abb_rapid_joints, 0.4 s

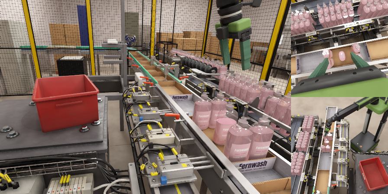R joints 4 318 -14 -74 41, 951 -123 330, 26 -24 -94, -68 -73 0, 85. Torso joints 969. Camera 265 -194 425, 78 51 -36, 55 -83 3
MoveAbsJ [4.1,317.8,-13.6,-74.2,40.9], vmax, fine, tool0;
g_MoveTo 85.0;
Set_torso [969.2];

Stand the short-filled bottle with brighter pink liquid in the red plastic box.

MoveAbsJ [5.1,326.3,-14.6,-73.5,42.1], vmax, fine, tool0;
